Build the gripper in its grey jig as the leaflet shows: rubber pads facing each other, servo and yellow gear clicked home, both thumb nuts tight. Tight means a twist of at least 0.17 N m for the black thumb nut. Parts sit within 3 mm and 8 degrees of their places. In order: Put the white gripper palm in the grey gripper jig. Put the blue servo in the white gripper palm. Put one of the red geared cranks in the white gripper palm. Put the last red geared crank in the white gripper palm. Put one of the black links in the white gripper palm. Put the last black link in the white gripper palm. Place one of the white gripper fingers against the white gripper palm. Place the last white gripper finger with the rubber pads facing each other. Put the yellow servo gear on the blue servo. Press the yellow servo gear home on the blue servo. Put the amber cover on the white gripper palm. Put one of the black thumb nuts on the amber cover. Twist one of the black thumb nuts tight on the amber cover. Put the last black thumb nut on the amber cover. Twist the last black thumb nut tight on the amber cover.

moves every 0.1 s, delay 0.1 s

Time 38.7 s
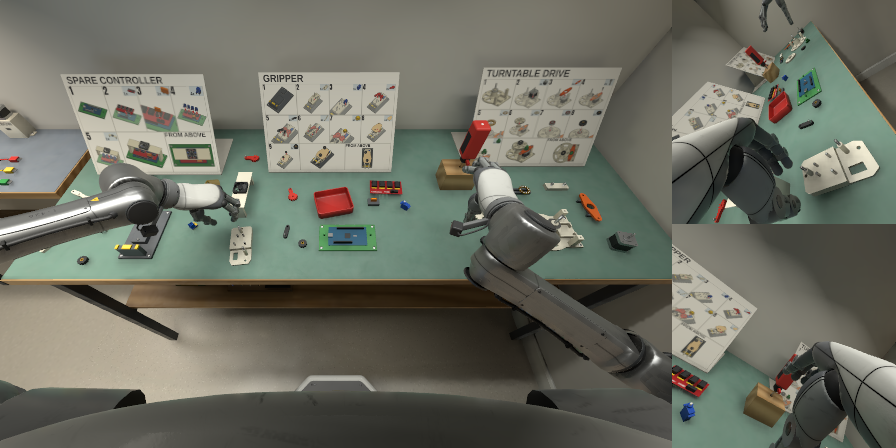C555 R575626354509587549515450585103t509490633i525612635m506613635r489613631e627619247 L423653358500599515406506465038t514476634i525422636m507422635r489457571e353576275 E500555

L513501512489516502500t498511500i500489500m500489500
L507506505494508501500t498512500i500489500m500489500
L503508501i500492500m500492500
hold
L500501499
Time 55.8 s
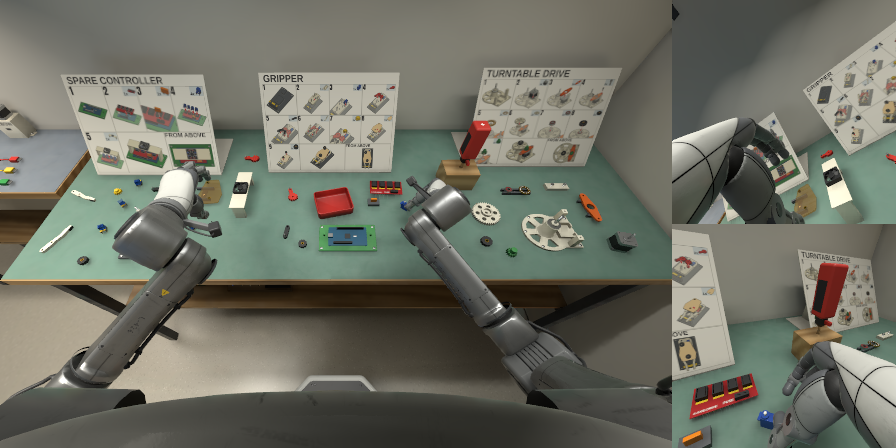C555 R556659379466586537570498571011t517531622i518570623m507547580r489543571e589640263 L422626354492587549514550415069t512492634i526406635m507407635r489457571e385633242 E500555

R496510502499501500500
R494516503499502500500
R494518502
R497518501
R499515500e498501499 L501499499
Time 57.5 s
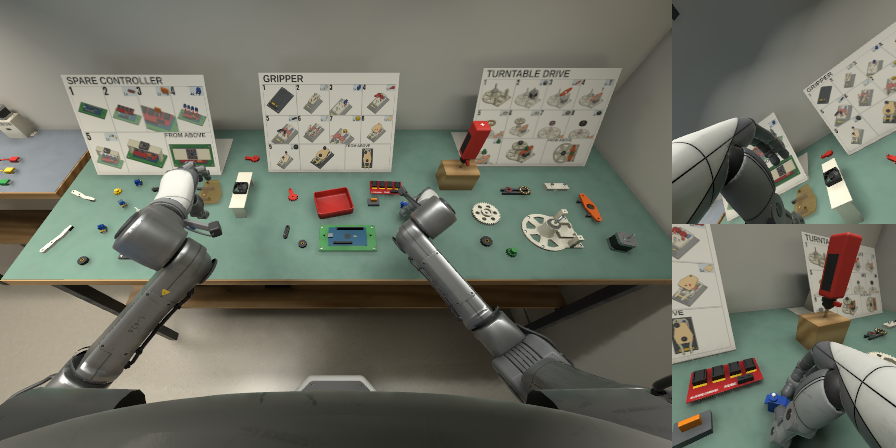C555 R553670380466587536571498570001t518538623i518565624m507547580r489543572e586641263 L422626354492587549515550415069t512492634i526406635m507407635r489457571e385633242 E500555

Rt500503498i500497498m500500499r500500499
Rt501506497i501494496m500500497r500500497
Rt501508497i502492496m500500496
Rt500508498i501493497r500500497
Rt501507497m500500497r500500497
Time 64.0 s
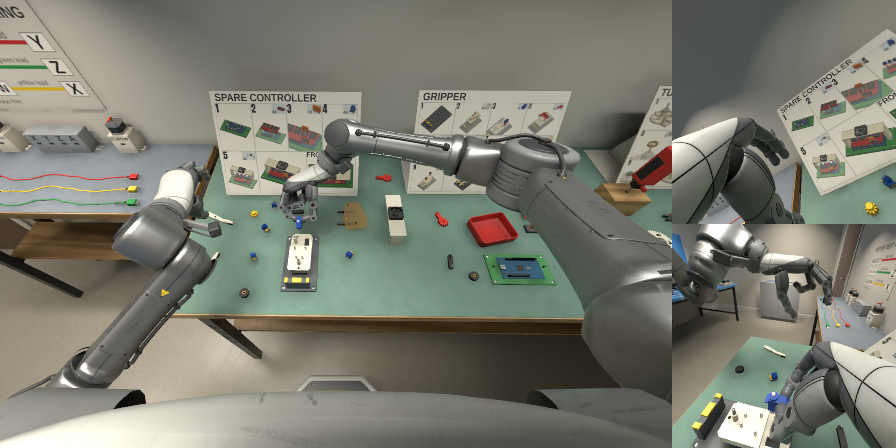C555 R476645349493587450401498510000t518540622i519564623m507549568r489547560e576584326 L422626354492587549515550415069t512492634i526406635m507407635r489457571e385633241 E500555

Rt500507497
Rt500507497
Rt500507498
R501499498503500502500t500507498
R502499498507500505500t500507498
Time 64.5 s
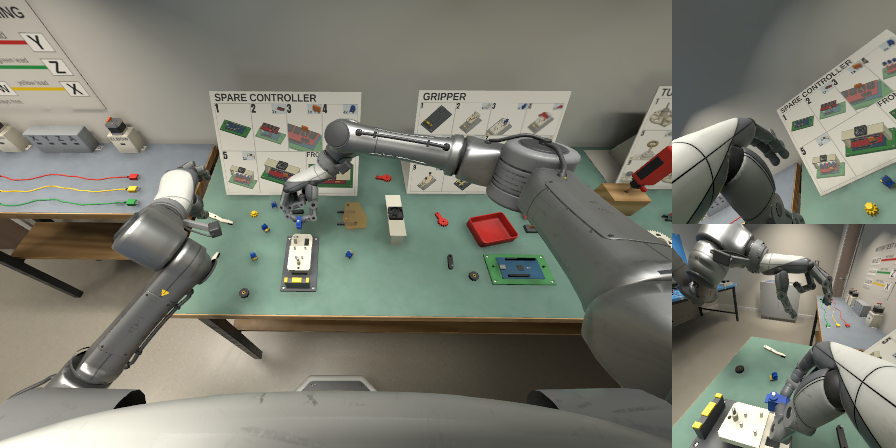C555 R476645349493587451401498510000t518540622i519564623m507549568r489547560e577584326 L422626354492587549515550415069t512492634i526406635m507407635r489457571e385633241 E500555

R504500497513500509500t500507497
R506502496518500513500t500507497
R507506495515500511500t500507497
R508512497504501503500t500507498
R506517500491501494500t500507498
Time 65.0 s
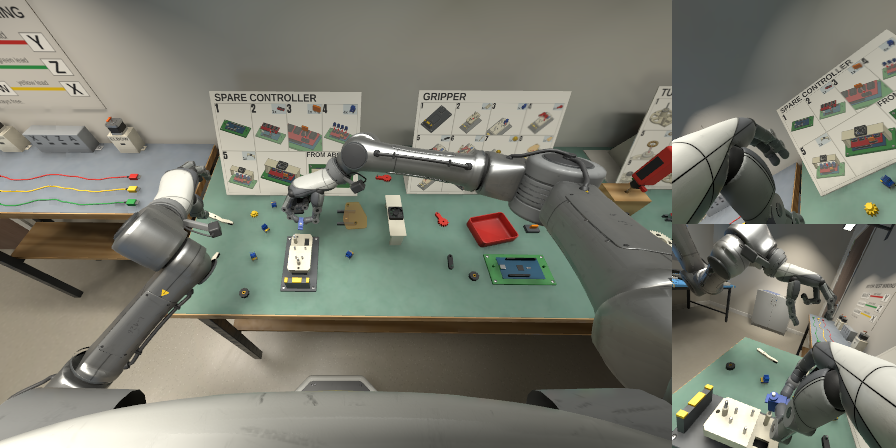C555 R477646349480593471402481508000t518540622i519564623m507549568r489547560e587588322 L422626354492587549514550415069t512492634i526406635m507407635r489457571e385633242 E500555

R502518503482500487500t500507498
R500519502483500488500t500507497
R500522500490500492500t500507497
R501523498t500507497e484508500
R502518498t500507498
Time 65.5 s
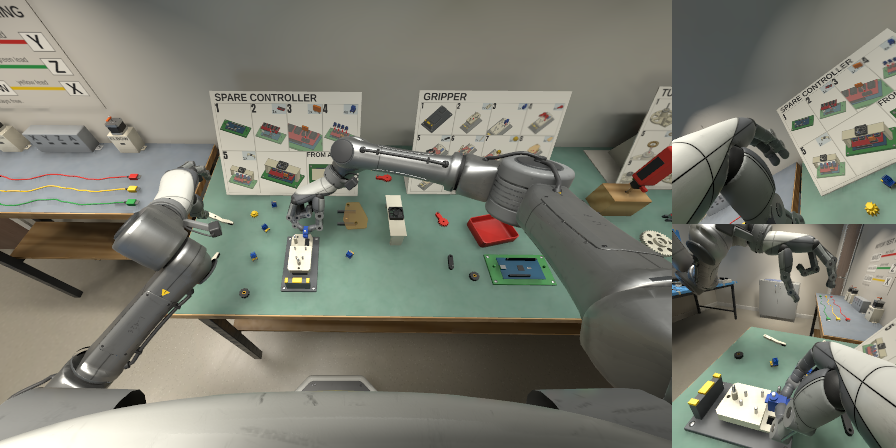C555 R479656348493587451401498511000t518540622i519564623m507549568r489547560e577590323 L422626354492587549515550414069t512492634i526406635m507407635r489457571e386633241 E500555

R501510499500500500500t500507498
Rt500507498
Rt500507497
R501499499501500500500t500507497
Rt500507497
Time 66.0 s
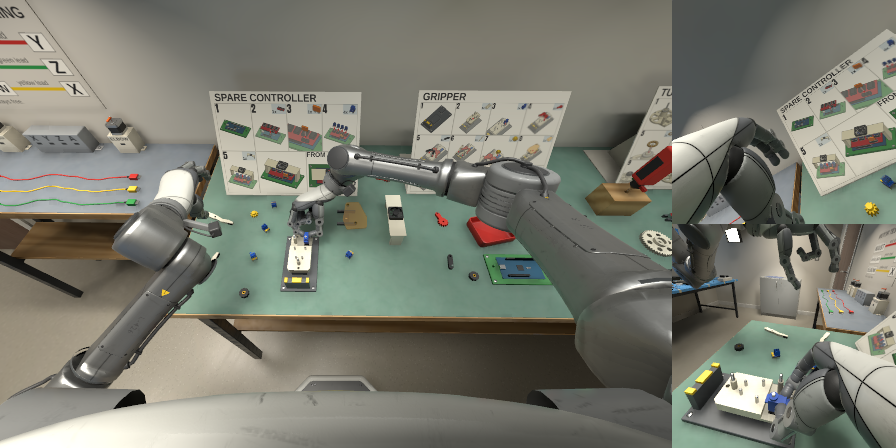C555 R479662349493587450401499511000t518540622i519564623m507549568r489547560e574593323 L422626354492587549515550415069t512492634i526406635m507407635r489457571e385633241 E500555

Rt500507498
Rt500507498
Rt500507498
R501500499499500500500t500507497
R501501499t500507497
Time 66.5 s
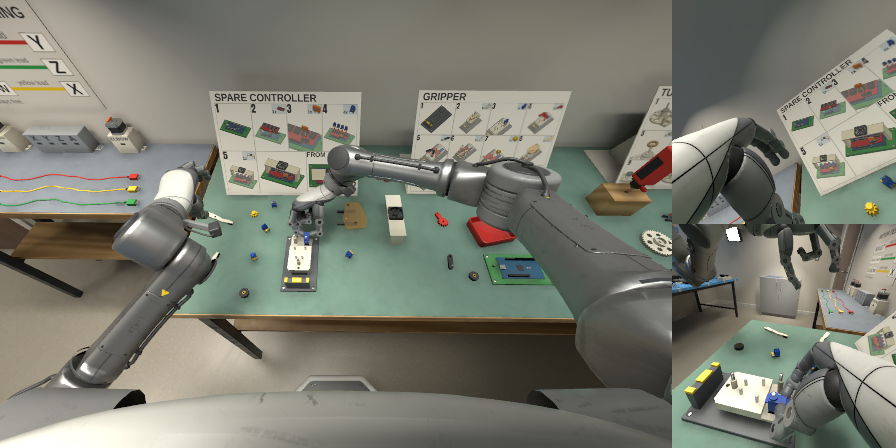C555 R479662349493587451401499511000t518540622i519564623m507549568r489547560e574593323 L422626354492587549515550415069t512492634i526406635m507407635r489457571e385633241 E500555

R501501499t500507497
R500502499t500507498
R500503498t499507498
R501503499t499507498
Rt500507497
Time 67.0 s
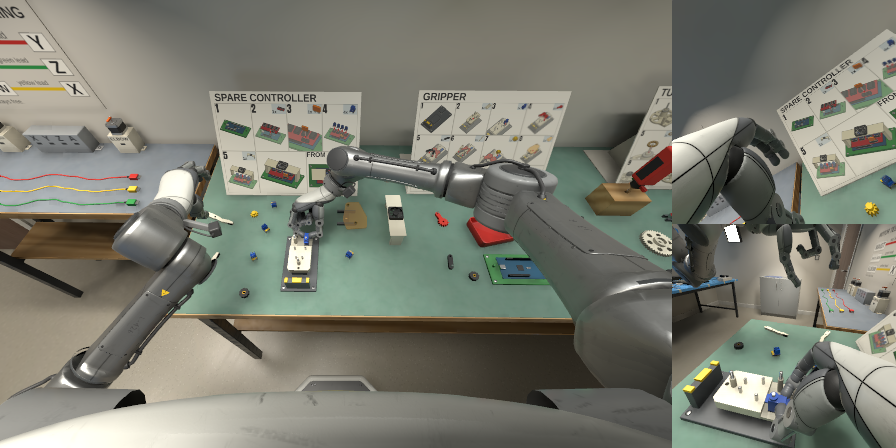C555 R479663349493586450401499511000t518540622i519564623m507549568r489547560e573594323 L422626354492587549515550415069t512492634i526406635m507407635r489457571e385633241 E500555

R501500500t500507497
R500500499t499507497
R500500498t499507498
R501501497t499507498
R502501497t499507498
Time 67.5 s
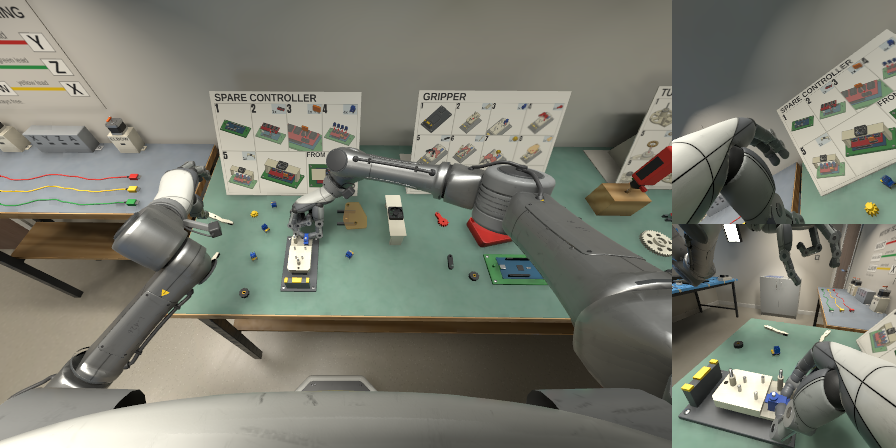C555 R479664349493586450401499511000t518540622i519564623m507549568r489547560e573594323 L422626354492587549515550415069t512492634i526406635m507407635r489457571e385633241 E500555

R503501499t499507497
Rt499507497
R501501499t499507497
R501502499t499507498
R501503499t499507498
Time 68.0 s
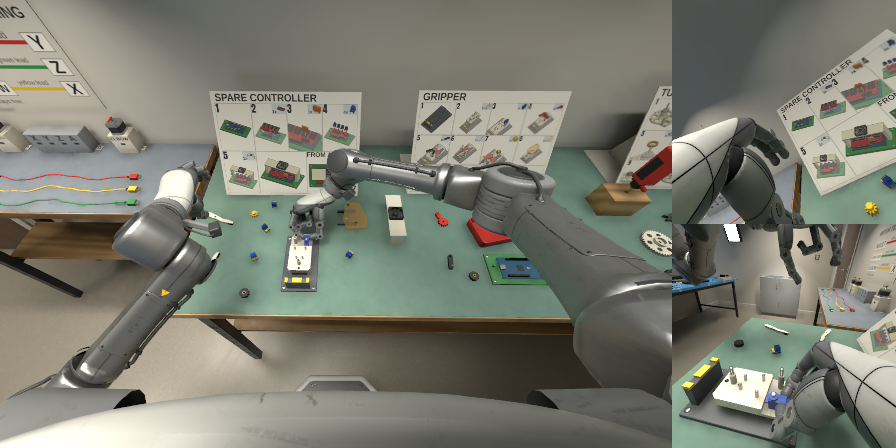C555 R479665348493586450401499511000t518540622i519564623m507549568r489547560e573595322 L422626354492587549515550415069t512492634i526406635m507407635r489457571e385633241 E500555

Rt499507498
Rt499507497
Rt499507497
Rt499507497
Rt499507497
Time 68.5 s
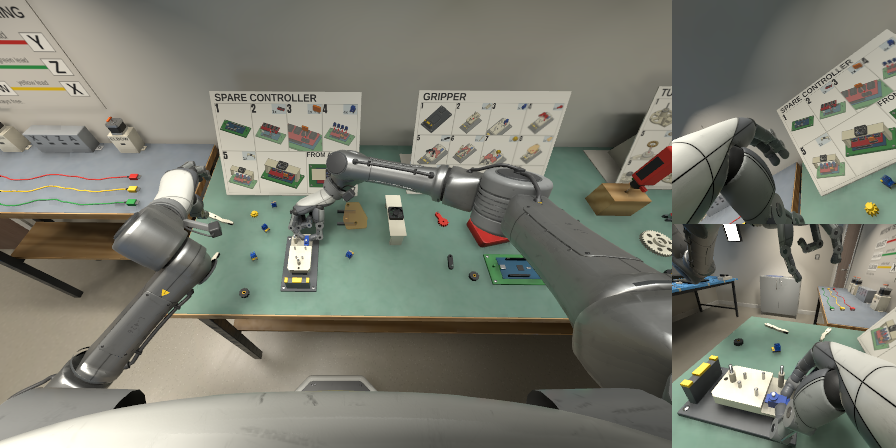C555 R479666348494586450401499511000t518540622i519564623m507549568r489547560e572595322 L422626354492587549515550415069t512492634i526406635m507407635r489457571e385633241 E500555

Rt499507498
Rt499507498
R502499498t499507498
Rt499507497
Rt499507497
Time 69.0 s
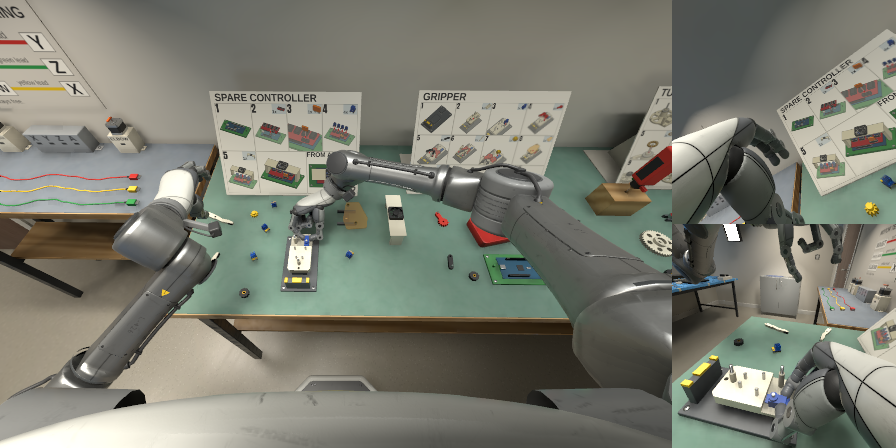C555 R479666348493586450401499511000t518540622i519564623m507549568r489547560e573595322 L422626354492587549515550415069t512492634i526406635m507407635r489457571e385633241 E500555

Rt499507497
Rt499507497
Rt500505498i501495498
Rt500501500i500498500
Rt500499500i500501500
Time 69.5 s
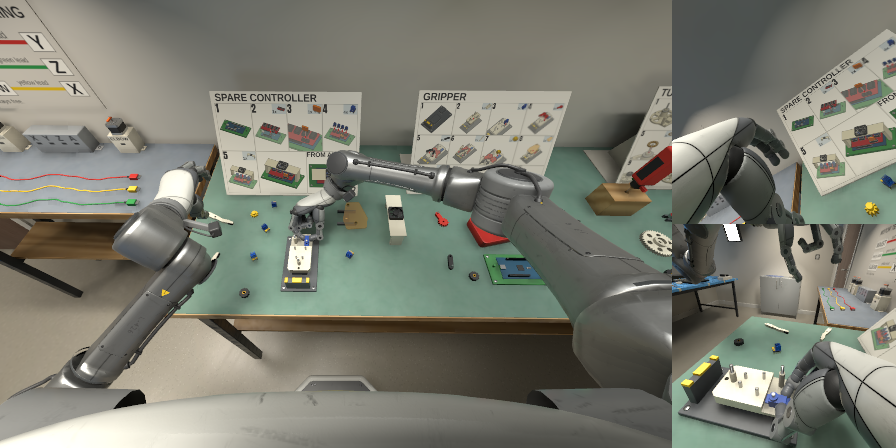C555 R479666348494586450401499511000t518540622i519564623m507549568r489547560e573595322 L422626354492587549515550415069t512492634i526406635m507407635r489457571e385633241 E500555

hold
Rt500499500
Rt500499500i500501500
Rt500497500i500503500
hold
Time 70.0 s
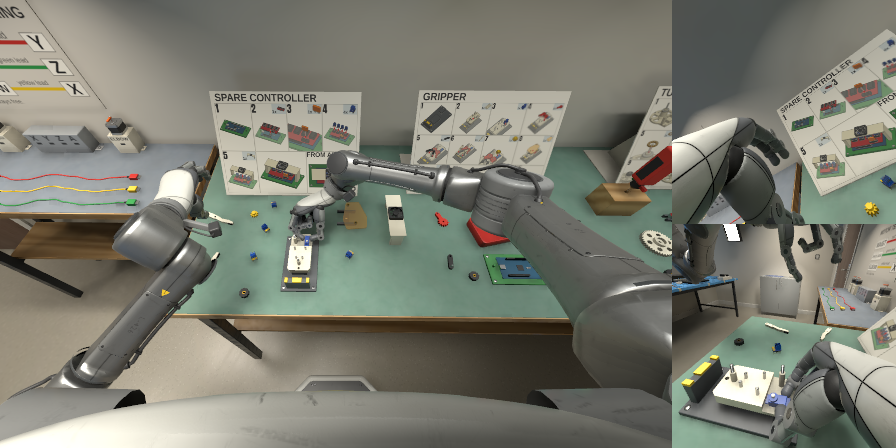C555 R479666348494586450401499511003t518539622i518566624m507549568r489547560e573595322 L422626354492587549515550415069t512492634i526406635m507407635r489457571e385633241 E500555

Rt500497500m500500501r500499501
Rt500498500i500499500m500499504r500498504
Rt500498500m500499506r500497507
Rm500500506r500497507
R501496499m500500506r500499506
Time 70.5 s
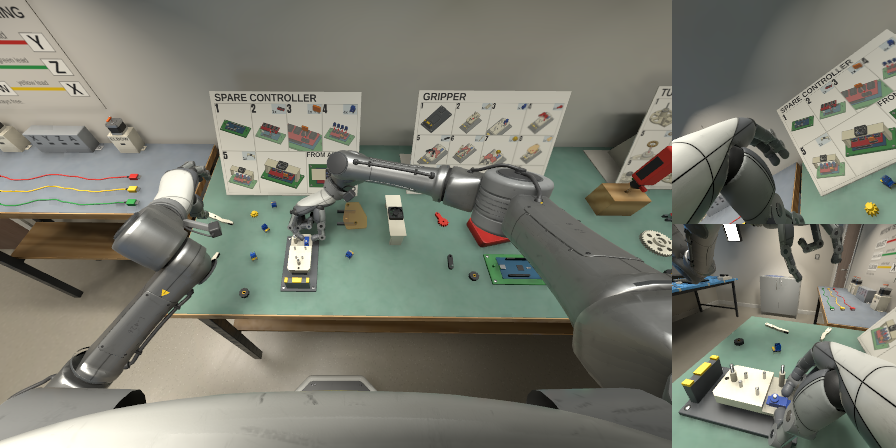C555 R479666348494586450401499511006t517535622i518568624m507548573r489544565e573595322 L422626354492587549515550415069t512492634i526406635m507407635r489457571e385633241 E500555

R501488499m500499506r500500504
R501479499r500500503
R501471499m500500502r500500502
R501467499m500500501e506482508
R501472499m500500501e505483507
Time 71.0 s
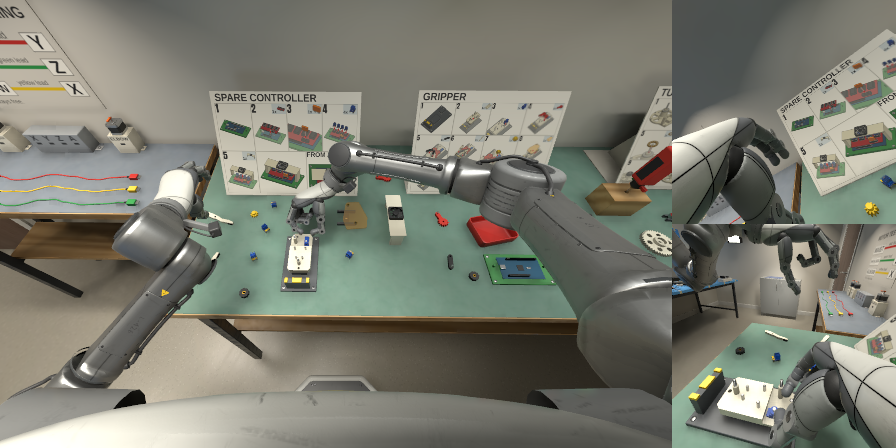C555 R479657348493587450401499511006t517534622i518568624m507547579r489543571e575592323 L422626354492587549515550415069t512492634i526406635m507407635r489457571e385633241 E500555

R500480499
R501489499
hold
hold
hold
R501500497502503499500
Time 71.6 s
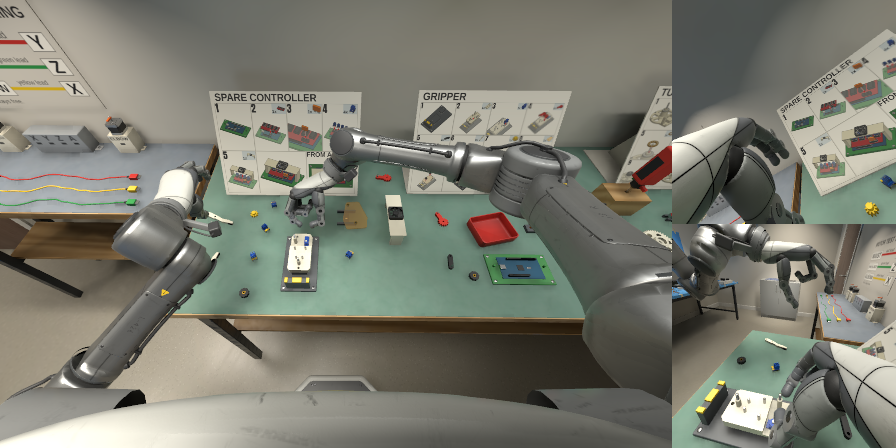C555 R479650348494586450401499511006t517534622i518568624m507547580r489543571e578586325 L422626354492587549515550415069t512492634i526406635m507407635r489457571e385633241 E500555

R502500496506508497500
R504500494511514494500
R504499491514518491500
R504499488516521489500e518486499
R502500487516523488500e511507494
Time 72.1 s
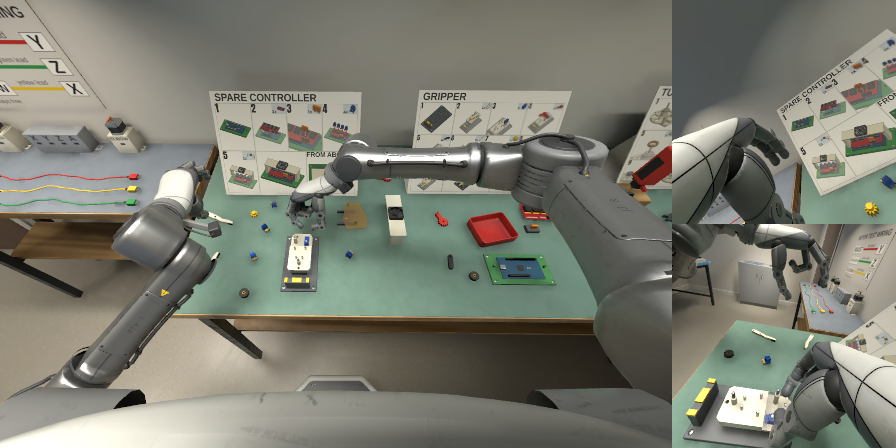C555 R480651347494593463404505529006t517534622i518568624m507547580r489543571e585580325 L422626354492587549515550415069t512492634i526406635m507407635r489457571e385633241 E500555

R501502487516524487500
R500504489515524485500
R500510493511518488500
R500520496507511493500
R501522497503505496500
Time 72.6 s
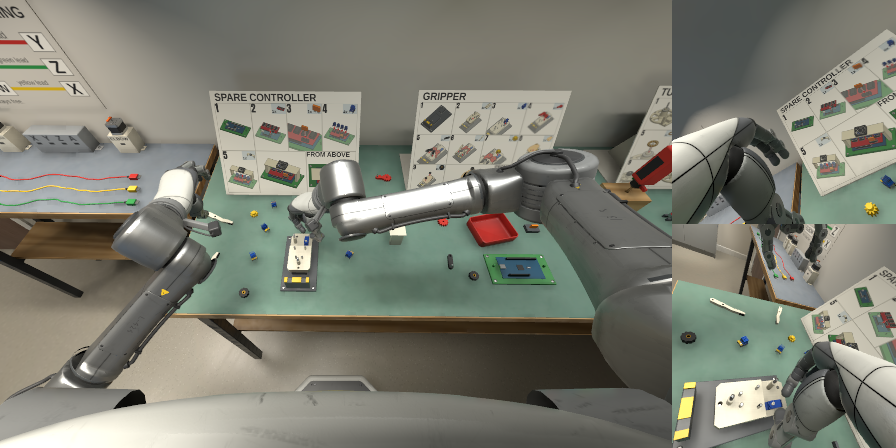C555 R481653343507599488425513565006t517534622i518568624m507547580r489543571e585587323 L422626354492587549515550415069t512492634i526406635m507407635r489457571e385633242 E500555

R502517498
R502510499
R501506499
R500503499
R501503499
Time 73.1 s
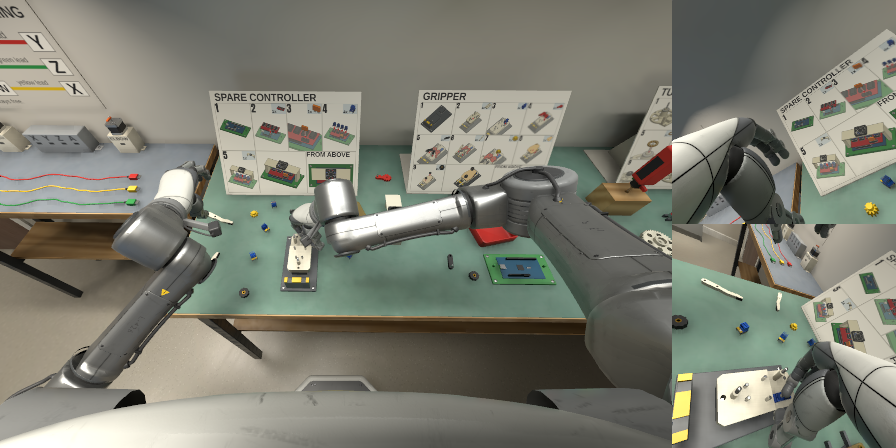C555 R481661343510599490429514569006t517534622i518568624m507547580r489543571e582593321 L422626354492587549515550415069t512492634i526406635m507407635r489457571e385633242 E500555

R501503499
R501503499
R501502499
R501503499
Ri499501501
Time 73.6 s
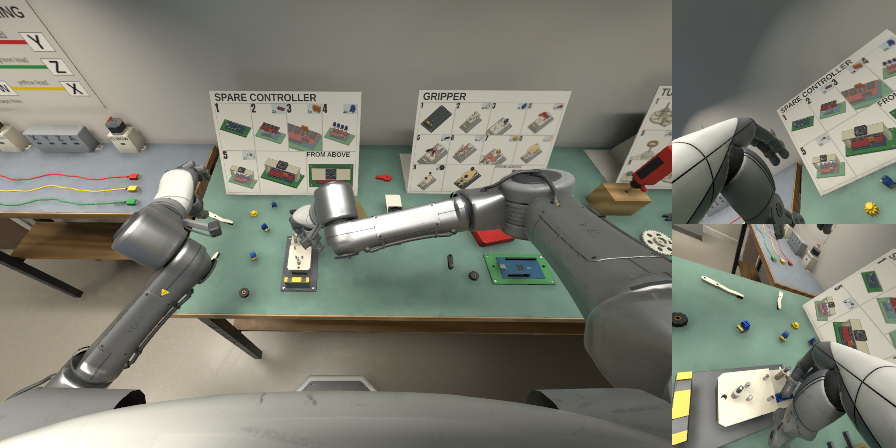C555 R481662343510599490429514569006t517534622i519566623m507547580r489543571e582594320 L422626354492587549515550415069t512492634i526406635m507407635r489457571e385633242 E500555

hold
R502496498i499502502
R502489498
R501481499
R501475499i500500499e502483507
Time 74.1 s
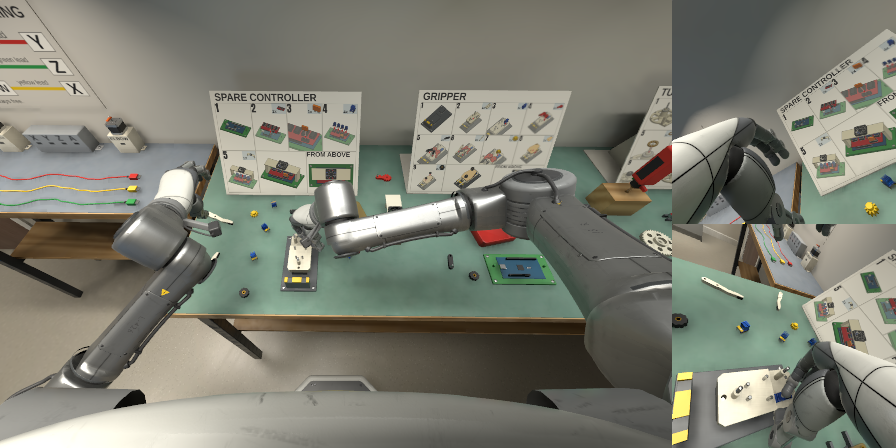C555 R481660343510599490429514569007t517534622i518568625m507547580r489543571e583592321 L422626354492587549515550415069t512492634i526406635m507407635r489457571e385633242 E500555

R501476499e502483507
R501482499e501488505
R501490499e500493503
hold
hold
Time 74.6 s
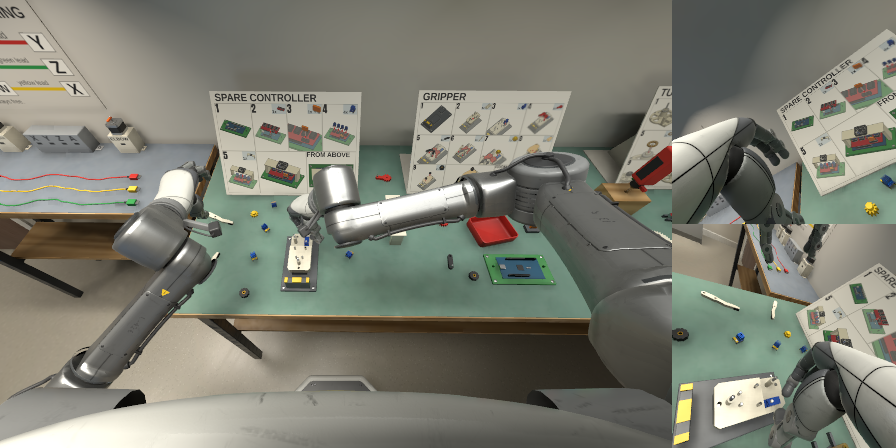C555 R481651343510599490429514569007t517534622i518568624m507547580r489543571e583587323 L422626354492587549515550415069t512492634i526406635m507407635r489457571e385633242 E500555

hold
hold
R500499499e500519492
Re499541480
Re496553471
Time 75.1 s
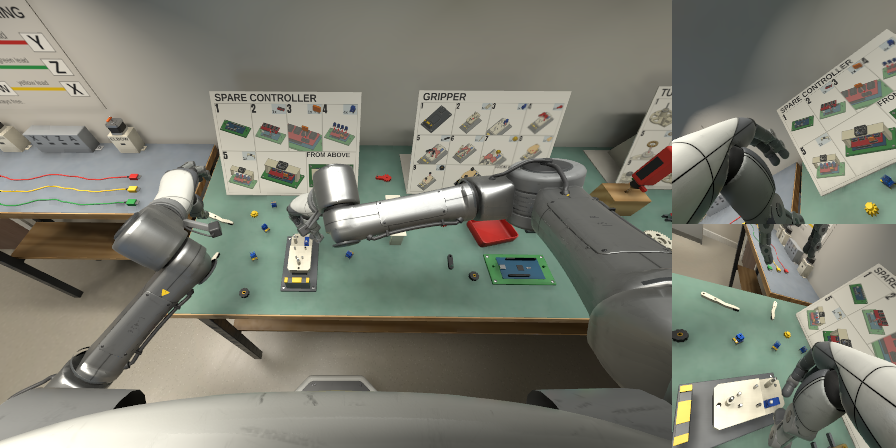C555 R481651343510599489429514569007t517534622i518568624m507547580r489543571e583590322 L422626354492587549515550415069t512492634i526406635m507407635r489457571e385633242 E500555

Re490555467
R501500499501500500500e484554465
Re478551463
Re473547462
Re467543460
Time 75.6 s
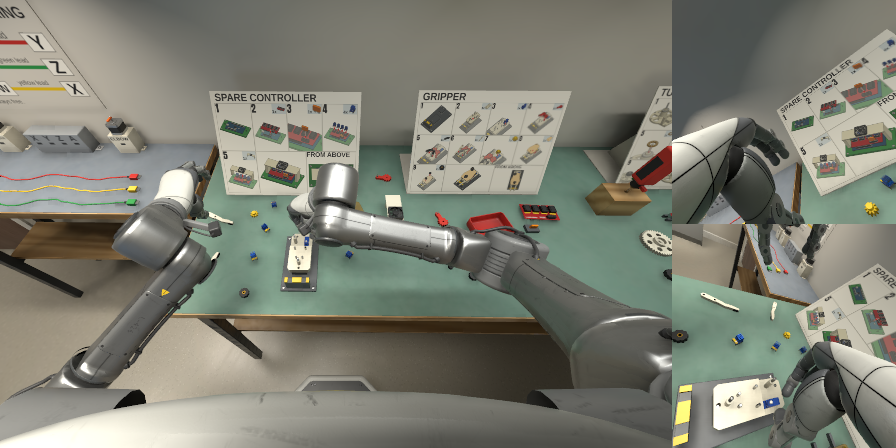C555 R481651343509599490429514569007t517534622i518568624m507547580r489543571e577617305 L422626354492587549515550415069t512492634i526406635m507407635r489457571e385633242 E500555

Re462538460
Re461530463
R501500498e474517477
Re489506492
hold
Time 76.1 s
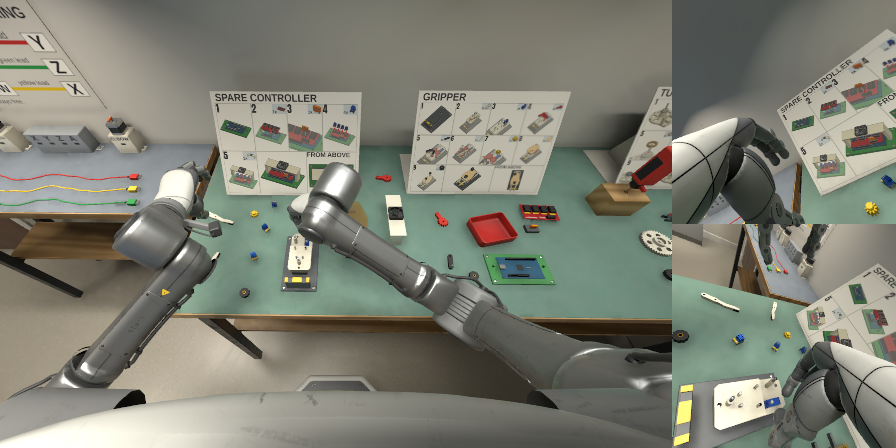C555 R482651343509599490429514569007t517534622i518568624m507547580r489543571e561635287 L422626354492587549515550415069t512492634i526406635m507407635r489457571e386633242 E500555

hold
hold
Li499499500
Lt499504501i497495501m499510498
Lt498510501i494489501m498533481
Lt497515500i493488500m499542461
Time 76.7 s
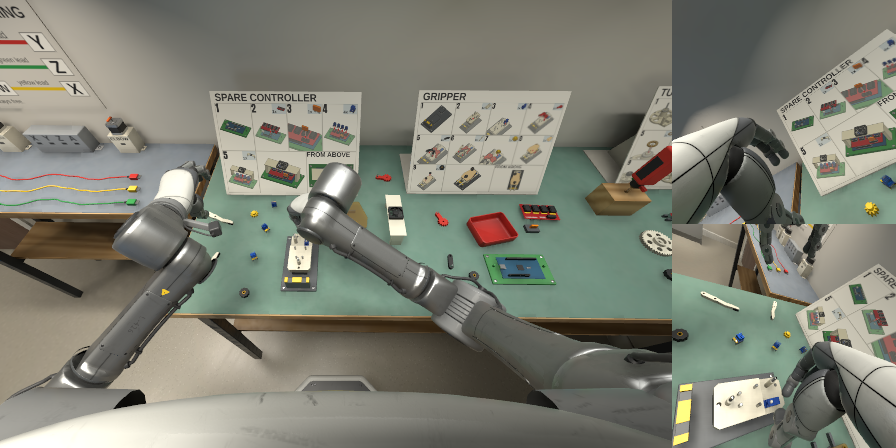C555 R481651343510599490429514569007t517534622i518568624m507547580r489543571e560635287 L422626354492587549515550415070t511493634i525404636m507408635r489457571e385633242 E500555

Lt498514498i493488498m501533450
hold
hold
Lm500501495
hold
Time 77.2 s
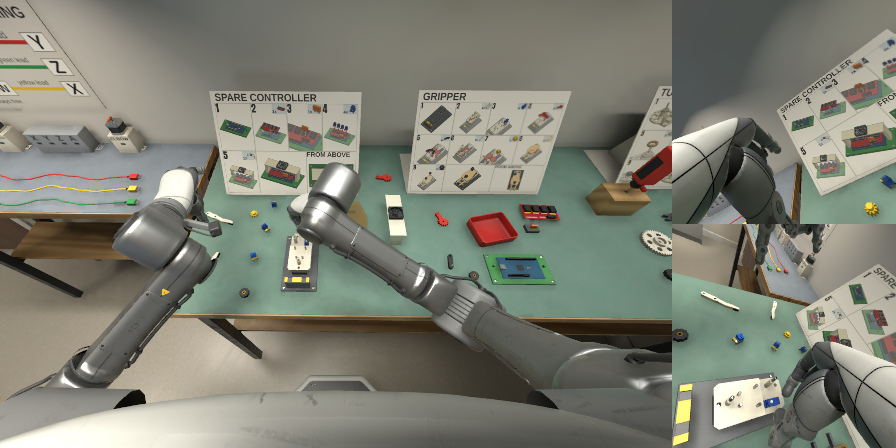C555 R481651343510599490429514569007t517534622i518568624m507547580r489543571e560635287 L422626354492587549515550415073t509510633i516388634m507453582r489457571e385633242 E500555

R504498499502501501500e507500500 Lm500500499
R511496499506503504500e519502494
R522494499511505509500
R534491499518509513500
R545487500523512516500
